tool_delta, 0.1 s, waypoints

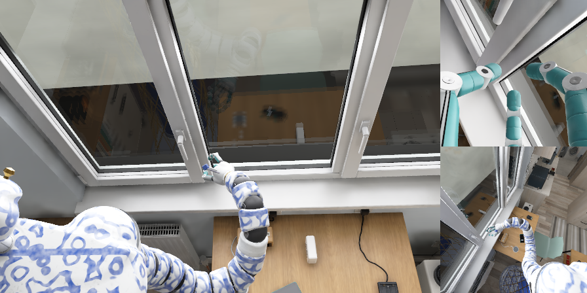R -199 1312 793, -53 50 69, 77 -6 64, 33, tips 0 -25 147, 21 13 147, -21 12 147. Camera 2613, -10 83 55, 99 12 0

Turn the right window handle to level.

R452566443482484498500t500499499i500500500m500500500
